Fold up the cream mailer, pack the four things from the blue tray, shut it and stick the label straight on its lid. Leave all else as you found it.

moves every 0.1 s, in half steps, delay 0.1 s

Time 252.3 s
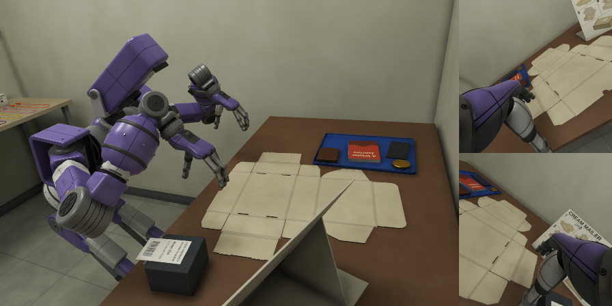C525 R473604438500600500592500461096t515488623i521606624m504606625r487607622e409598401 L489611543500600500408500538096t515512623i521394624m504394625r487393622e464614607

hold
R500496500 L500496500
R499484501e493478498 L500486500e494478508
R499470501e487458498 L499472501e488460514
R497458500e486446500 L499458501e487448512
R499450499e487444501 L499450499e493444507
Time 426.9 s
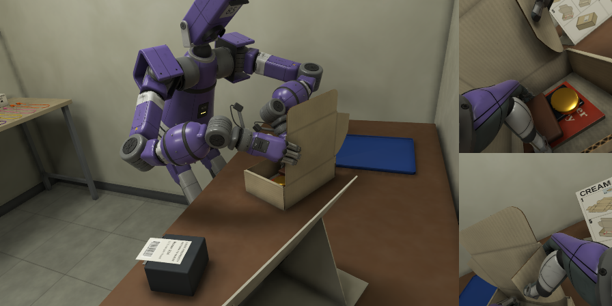C525 R535602462565553554564500423035t514511625i521562626m504561625r487561622e420600480 L543640497501600497436503577096t515508624i521395625m503397625r487396622e572581577

R509498495t502508499i500498499m500500499r500494500
Rt502521497i500494497m500498498
R503500497t503531494i499489495m500495497
Rt503530492i499485493m500493497r501494497
Rt501517495i499486494m500496498r501496498
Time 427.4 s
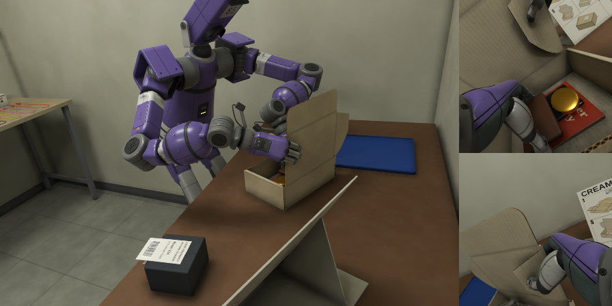C525 R536602462565553554564500423005t516534621i520553623m504554623r488554621e422600480 L543640497501600497436503577096t515509624i521395625m503397625r488396622e572581577

Rt500506499i500486496m500494500r500498499
Rm500494500r500499500
Rt500510498i499485495m500493499
Rt500514496i498486495m500494498
Rt500516496m500494499
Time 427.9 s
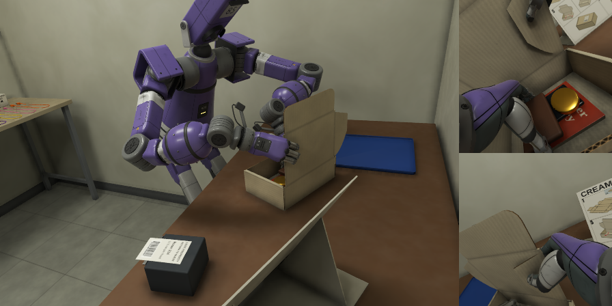C525 R536602462565553554564500423004t515530623i521549624m504550624r488552621e422600480 L543640497501600497436503577096t515508624i521395625m503397625r488396622e572581577

hold
Rt500521493i494488495m501495498r500499500
Rt501526491i493487494m501494497 Lt501472504i500516504m501510502r500505501
R503506500t502527490i496484492m501493496r500498499 Lt500488503i500507502m501505501r500502501
R501514499m501492495 L500512503t499500500i500500499m500500499r500499500
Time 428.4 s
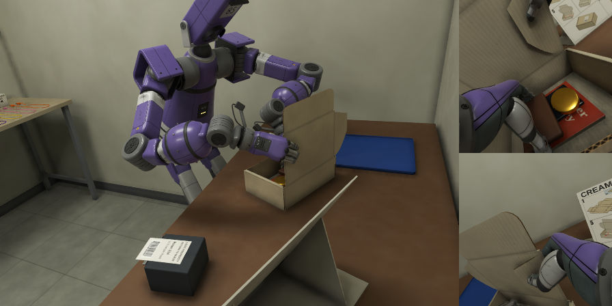C525 R536602462565553554564500423003t514530624i521548625m504549625r488551621e422600480 L543640497501600497436503577096t515509624i521395624m503397626r487396622e572581577

R503518500t502528490i497481491m501489495 Lt499500500i500499499m500499499
R501522501 L500510503t500501500i500498499m500498500r500498500
R501524501 L501504501i500498499m500498500r500498500
R503528503 L503498500t501502499i500497498m500497499r500496499
R503528503 L503462500t501506497i500495497m500496498r500496498
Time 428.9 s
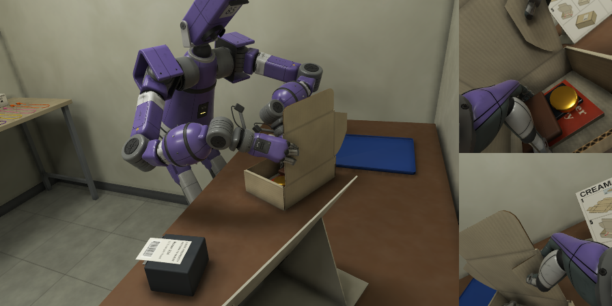C525 R536602461566552554564499423003t517529624i522547624m508547625r488550620e421601480 L542641497501600497436503577096t514512623i521392623m503393625r487393621e572581577

Rt501530489i497484492m497492496 L501410499503500500500t500505498e511448495
L504384516t500503499i500499500
L508388543i500502502
L526410561496500507500i500503502
L547432566485502520500
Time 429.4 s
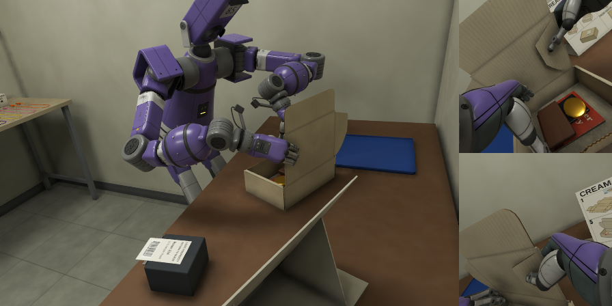C525 R536603461566552554564499423003t518531624i522548625m503549626r488550620e421601480 L543617503501600497436503577096t515517621i521389621m503390623r487389620e576570580

L571456562474502536500e531488665
L589474555465502547500e512498688
L598484556459500556500e489500694
L597486557458500557500e471494666
R504526504501500504500 L587488553459500550500
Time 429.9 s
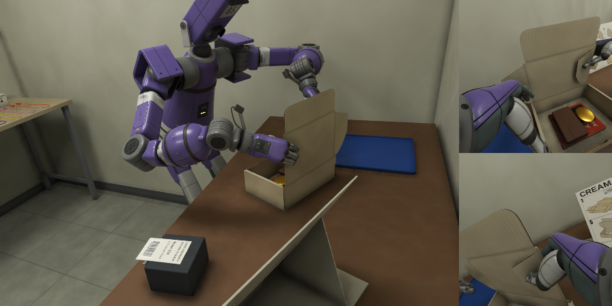C525 R536603461566552554564499423003t518531624i522548625m503549626r488550620e421601480 L562608518464589471437500577096t515517621i521390622m503390623r487389620e580568620

L571490540465498539500m501500500
L563494534471498536500
L565496521475498532500e487516527
L575500494478498526500
L580508459484500521500
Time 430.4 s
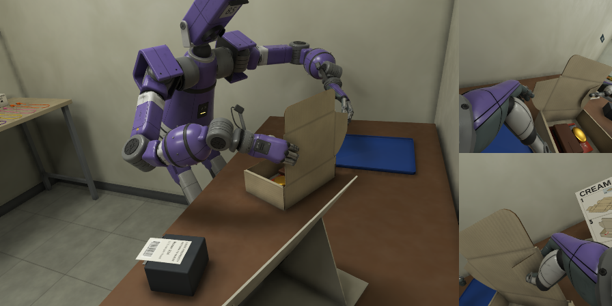C525 R536603461566552554564499423003t518531624i522548625m503549626r488550620e421601480 L579604526439561449436500577096t515517621i521390622m504390623r487389620e574567641

L582514424
L581520403
L580520395500500500500
R503526506 L575518397
L563516409e498510368
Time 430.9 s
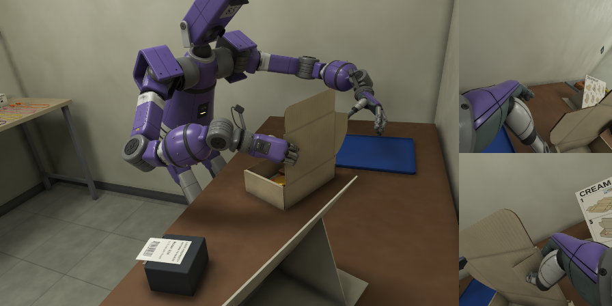C525 R536603461566552554564499423003t518531624i522548625m503549626r488550620e421601480 L600608505434553447437499578096t515517621i521390622m504390623r487389620e579580617

L540512426e492498397
L502508451e494498450
L472506471e500502494
L462504481e503502514
L468506484e501502513
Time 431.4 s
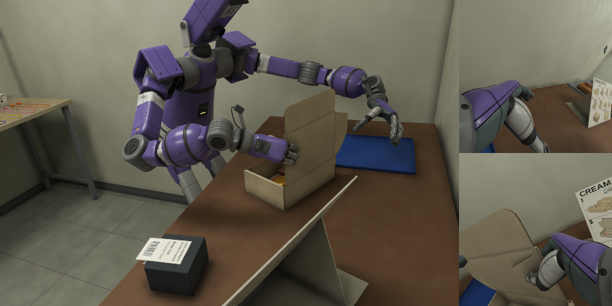C525 R536603461566552554564499423003t518531624i522548625m503549626r488550620e421601480 L602610491435553446437500577096t515517621i521390622m504390623r487389620e578582597

L483504491e501500507
hold
hold
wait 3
L504504496
hold
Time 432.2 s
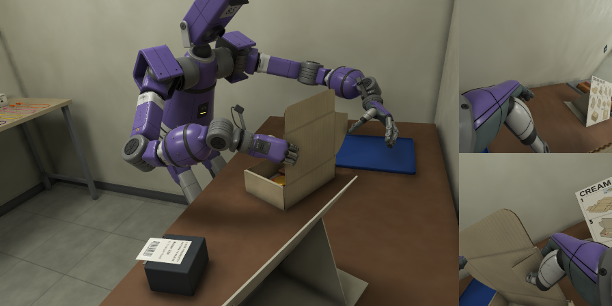C525 R536603461566552554564499423003t518531624i522548625m503549626r488550620e421601480 L600610490435554446436500577096t515517621i521390622m504390623r487389620e578582598

hold
hold
L498494510500496500500
L491488520499494501500
L484492524
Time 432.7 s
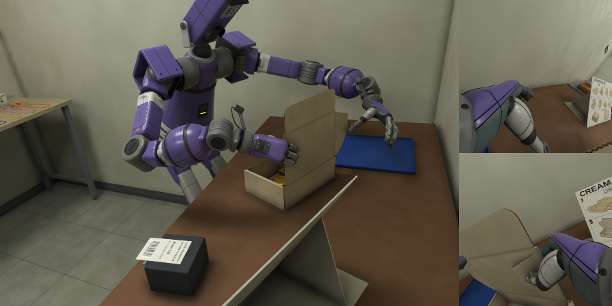C525 R536603461566552554564499423003t519531624i522548625m503549626r488550620e421601480 L599609491436553445435500576096t515517621i521390622m504390623r487389620e578582599

L478500524
L473502521
L470502518t500501499
L464500512
L463500508t501503498
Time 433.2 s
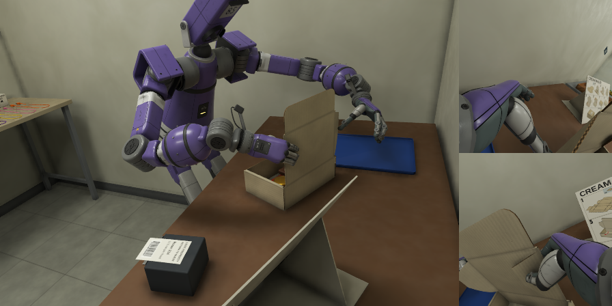C525 R536603461566552554564499423003t518531624i522548625m503549626r488550620e421601480 L593608497436553444434500575096t514514622i521390622m504390623r487389620e579580610

L460498499t502504498
L462496492
L465494487t503504499
L469492482t504503500e504482493
L474488478
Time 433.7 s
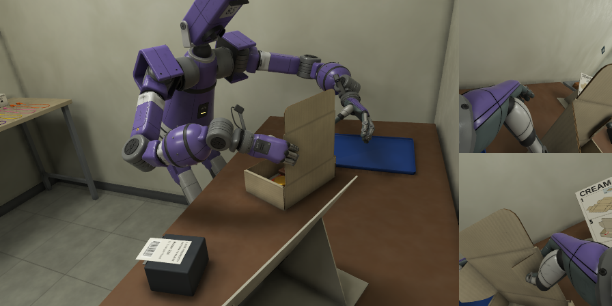C525 R536603461566552554564499423003t519531624i522548625m503549626r488550620e421601480 L583607496436553444435500576096t513517620i521390622m504390623r487389620e579578613

L475484477t505501500
L481484477
L483482477t505499501
L489484477t505498501
L492488480
